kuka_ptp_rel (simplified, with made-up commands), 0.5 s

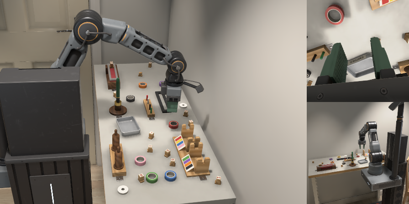R joints 91 20 100 0 60 9, 51 -451 984, 0 0 -100, -98 18 0, 38. Torso joints 462. Base. Camera -1121 -161 1729, 84 -15 -52, -15 -99 5

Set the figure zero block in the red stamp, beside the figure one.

PTP_REL {A1 -3.17, A2 10.09, A3 -14.85, A4 0.05, A5 4.70, A6 -7.30}
